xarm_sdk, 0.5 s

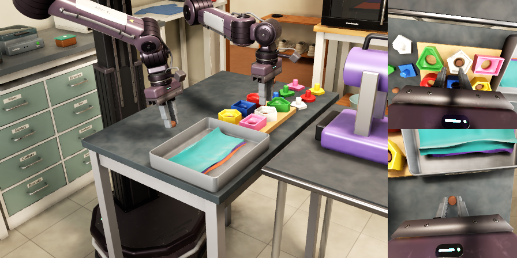R 380 -85 45, 20 6 -98, 26 -97 -1, 21. L 499 193 75, 0 0 -100, 25 -97 0, 29. Base. Camera 1307 -673 570, -72 52 -45, 60 80 -5
right.set_servo_cartesian([380.2, -84.8, 45.2, -179.6, -11.9, 14.9])
right.set_gripper_position(160)
left.set_servo_cartesian([498.7, 193.0, 75.0, 179.8, -0.2, 14.7])
left.set_gripper_position(226)
base.move(0.0, 0.0, 0.0)

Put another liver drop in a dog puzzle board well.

right.set_servo_cartesian([389.3, -74.1, 70.1, -179.6, -11.9, 14.8])
right.set_gripper_position(151)
left.set_servo_cartesian([452.1, 235.8, 79.2, 180.0, 0.0, 14.8])
